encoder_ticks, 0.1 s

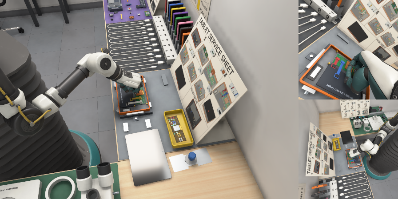R joints -7 12 108 -13 -72 45, 396 -350 792, 0 0 -100, 78 -63 1, 0, tips 17 41 106, 19 50 107, 7 45 62, -10 43 55, -22 42 50. Torso joints 372. Base. Camera -60 -851 1541, 48 43 -77, 65 -76 -2
1973,2187,3276,1895,1228,2556,0,17,41,106,19,50,107,7,45,62,-10,43,55,-22,42,50,372,0,0,2048

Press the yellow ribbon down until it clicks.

1924,2269,3300,1954,1243,2601,0,21,61,91,24,32,92,7,45,64,-10,43,56,-21,41,51,372,0,0,2048
